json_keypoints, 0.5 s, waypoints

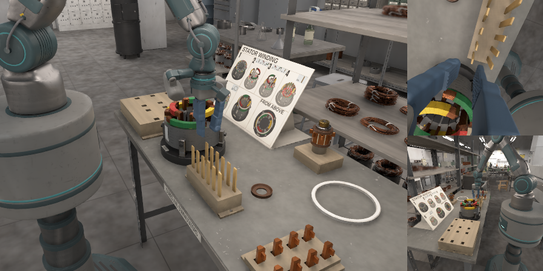R 310 -384 155, 1 2 -100, -94 33 0, 28. Base. Camera -292 -941 567, 65 60 -46, 68 -74 0
{"arm": {"points": [309.5, -386.2, 274.5, 332.7, -391.5, 154.5, 287.7, -375.8, 154.5]}, "base": [0.0, 0.0, 0.000]}

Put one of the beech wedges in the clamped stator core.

{"arm": {"points": [311.4, -394.5, 248.8, 326.3, -398.7, 128.7, 295.6, -387.7, 128.9]}, "base": [0.0, 0.2, 0.000]}
